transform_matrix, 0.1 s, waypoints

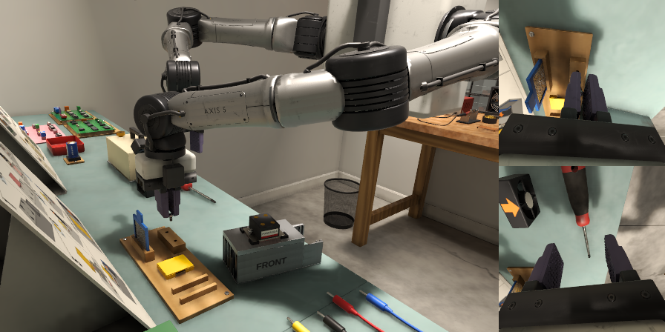R 440 -245 110, 0 1 -100, -99 -17 0, 56. L 580 -50 72, 1 0 -100, -100 9 -1, 8. Camera 826 508 368, -58 -74 -34, -80 60 3
right matrix: 0.166 -0.986 0.000 0.440 -0.986 -0.166 0.005 -0.245 -0.005 -0.001 -1.000 0.110; gripper: 0.056
left matrix: -0.094 -0.996 0.007 0.580 -0.996 0.094 0.000 -0.050 -0.001 -0.007 -1.000 0.072; gripper: 0.008

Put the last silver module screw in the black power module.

right matrix: 0.170 -0.985 0.000 0.440 -0.985 -0.170 0.005 -0.245 -0.005 -0.001 -1.000 0.110
left matrix: -0.314 -0.949 0.007 0.566 -0.950 0.314 -0.001 -0.029 -0.001 -0.007 -1.000 0.093; gripper: 0.005
